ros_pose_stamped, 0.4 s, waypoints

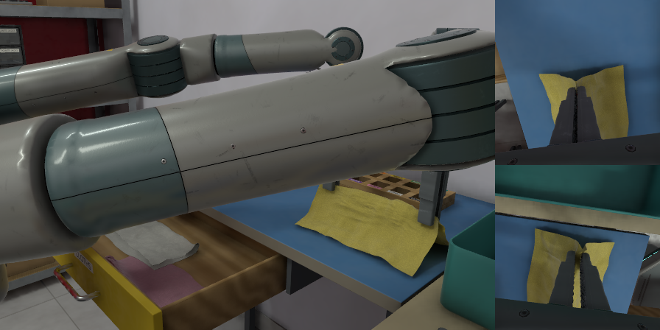R 692 -387 863, 0 0 -100, -100 0 0, 9. L 690 -185 862, 0 0 -100, 100 1 0, 2. Base. Camera 32 -687 1155, 63 72 -30, 76 -65 1
right_pose: {position: {x: 0.6919, y: -0.3873, z: 0.8626}, orientation: {x: -0.709, y: 0.706, z: 0.000, w: 0.000}}
right_gripper: {position: 0.0089}
left_pose: {position: {x: 0.6903, y: -0.1848, z: 0.8621}, orientation: {x: -0.704, y: -0.710, z: -0.001, w: 0.003}}
left_gripper: {position: 0.0020}
base: {forward: 0.0000, left: 0.0000, turn_left: 0.000}

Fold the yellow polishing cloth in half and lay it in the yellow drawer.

right_pose: {position: {x: 0.6841, y: -0.3793, z: 0.9017}, orientation: {x: -0.710, y: 0.704, z: 0.001, w: -0.001}}
right_gripper: {position: 0.0045}
left_pose: {position: {x: 0.6812, y: -0.1760, z: 0.9019}, orientation: {x: -0.705, y: -0.709, z: 0.002, w: 0.001}}
left_gripper: {position: 0.0000}
base: {forward: 0.0005, left: 0.0004, turn_left: 0.000}
